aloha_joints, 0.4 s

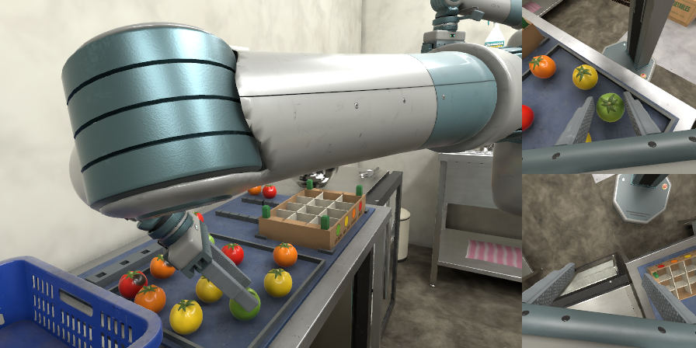R joints 124 49 -93 111 -61 102 -114, 490 -254 381, 0 0 -100, 0 100 0, 128. L joints 79 101 -101 107 -56 78 -109, 296 510 58, -15 -60 -79, -97 25 0, 56. Torso joints 767. Base. Camera -189 709 405, 87 -43 -24, -46 -89 -5
[1.380, 1.767, -1.755, 1.870, -0.974, 1.365, -1.906, 0.44, 2.161, 0.849, -1.620, 1.945, -1.057, 1.789, -1.997, 1.00, 0.767, 0.000, 0.000, 0.000]

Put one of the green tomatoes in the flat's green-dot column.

[1.379, 1.766, -1.756, 1.868, -0.972, 1.367, -1.908, 0.40, 2.161, 0.849, -1.620, 1.945, -1.057, 1.789, -1.997, 1.00, 0.767, 0.000, 0.000, 0.000]
